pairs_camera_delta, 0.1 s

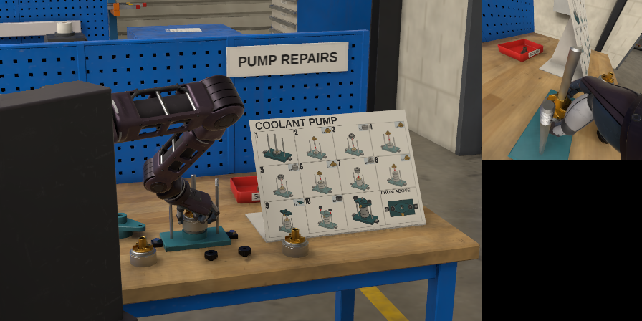R -108 139 1761, -12 70 70, 97 -8 24, 52, tips 13 7 105, 19 72 105, 5 72 105, -8 36 47, -18 35 43. Base. Camera 712, 0 -96 -30

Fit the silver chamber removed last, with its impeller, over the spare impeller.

position x=+0 y=+5 z=+2 grip=-15 thumb thumb_x=+2 thumb_y=+26 thumb_z=-4 index index_x=-1 index_y=-12 index_z=-1 middle middle_x=+1 middle_y=-13 middle_z=-2 ring ring_x=+0 ring_y=-1 ring_z=+0 little little_x=+0 little_y=+0 little_z=+0 | base forward=+0 left=+0 turn_left=+0.0
